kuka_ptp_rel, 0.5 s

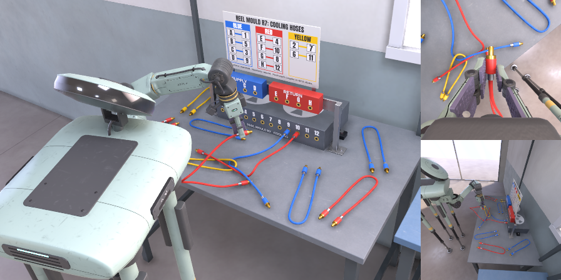R joints -39 113 57 117 -121 -96 -31, 550 -200 264, 9 -16 -98, -85 -53 1, 16. Torso joints 614. Base. Camera -675 -620 1210, 73 32 -60, 32 -94 -11

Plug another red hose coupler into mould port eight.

PTP_REL {A1 20.64, A2 0.80, A3 11.62, A4 -20.99, A5 11.42, A6 -2.72, A7 -14.79}
GRIP(0.4)
